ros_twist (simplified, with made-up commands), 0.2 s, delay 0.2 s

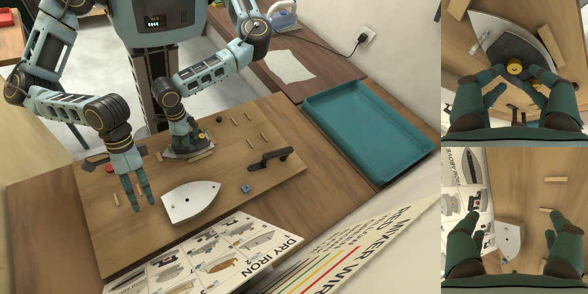R 534 -269 934, 43 -3 -90, -90 -2 -43, 112, tips 19 -64 131, 19 64 131, -19 64 131, -19 -64 131. L 415 -62 867, 19 22 -96, -76 65 0, 36, tips 18 30 131, 19 -23 131, -19 -22 131, -19 22 131. Base. Camera 803 -249 1507, -42 36 -83, 49 86 13

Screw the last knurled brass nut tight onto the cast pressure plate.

right_twist: {linear: {x: 0.000, y: 0.000, z: 0.000}, angular: {x: 0.00, y: 0.00, z: 0.00}}
right_gripper: {position: 0.111}
right_thumb: {thumb_x: 0.000, thumb_y: 0.000, thumb_z: 0.000}
right_index: {index_x: 0.000, index_y: 0.000, index_z: 0.000}
right_middle: {middle_x: 0.000, middle_y: 0.000, middle_z: 0.000}
right_ring: {ring_x: 0.000, ring_y: 0.000, ring_z: 0.000}
left_twist: {linear: {x: -0.022, y: 0.009, z: 0.002}, angular: {x: 0.00, y: 0.00, z: 1.48}}
left_gripper: {position: 0.031}
left_thumb: {thumb_x: -0.001, thumb_y: -0.017, thumb_z: 0.001}
left_index: {index_x: 0.000, index_y: 0.000, index_z: 0.000}
left_middle: {middle_x: 0.000, middle_y: 0.000, middle_z: 0.000}
left_ring: {ring_x: 0.000, ring_y: 0.000, ring_z: 0.000}
cmd_vel: {linear: {x: 0.000, y: 0.000}, angular: {z: 0.00}}
